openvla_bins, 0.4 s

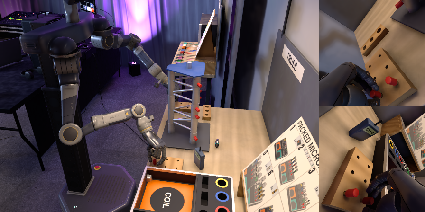R -20 249 1182, -15 98 17, 90 20 -38, 26, tips 14 26 124, 24 68 125, 6 68 125, -10 41 66, -21 39 59. L 93 -46 1702, 6 75 66, -98 -8 17, 9, tips 15 -33 125, 24 -59 125, 6 -55 126, -10 -40 66, -22 -39 60. Base. Camera 861, -2 -87 -49

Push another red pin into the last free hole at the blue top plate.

128 128 128 128 128 128 70 128 128 128 128 128 128 128 128 128 128 128 128 128 128 128 127 106 111 126 131 124 0 128 122 126 127 133 126 127 131 127 128 128 125 129 128 125 128 128 128
